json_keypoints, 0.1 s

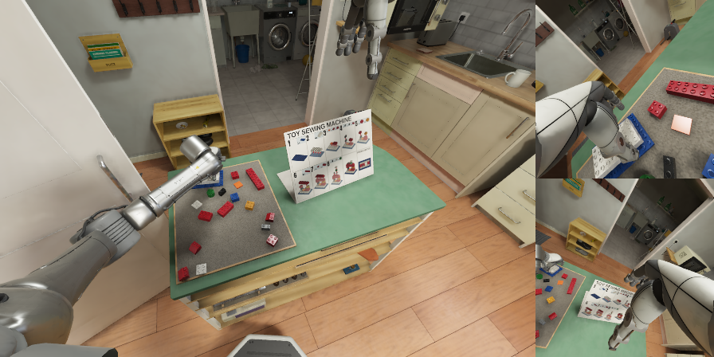R 585 -144 590, 0 0 -100, 99 16 0, 104, tips 9 -10 133, 25 112 135, 6 113 135, -11 113 131. L 774 251 80, 1 0 -100, -100 0 -1, 55, tips 11 -2 134, 16 -98 136, 6 -47 81, -11 -44 71. Base. Camera 136 4 736, 67 3 -74, 4 -100 0
{"right": {"points": [584.6, -144.7, 709.9, 523.7, -154.3, 589.8, 645.8, -134.6, 590.0], "thumb": [8.8, -10.0, 133.1], "index": [24.9, 112.2, 134.9], "middle": [6.5, 112.7, 135.3], "ring": [-11.4, 113.1, 131.3]}, "left": {"points": [773.1, 251.4, 199.5, 736.4, 251.2, 79.3, 811.3, 251.5, 79.8], "thumb": [10.6, -1.7, 134.0], "index": [16.2, -98.5, 135.5], "middle": [6.4, -47.0, 80.5], "ring": [-10.7, -43.6, 71.4]}, "base": [0.0, 0.0, 0.000]}

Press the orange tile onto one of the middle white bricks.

{"right": {"points": [584.6, -144.6, 709.9, 523.6, -154.4, 589.8, 645.8, -134.7, 589.9], "middle": [6.5, 112.7, 135.4]}, "left": {"points": [764.5, 226.1, 197.4, 735.8, 233.4, 77.2, 794.6, 218.4, 77.6], "thumb": [12.6, -12.7, 129.0], "index": [16.2, -87.5, 128.5], "middle": [6.4, -46.8, 81.0], "ring": [-10.7, -43.6, 71.5]}, "base": [0.0, -0.1, 0.000]}
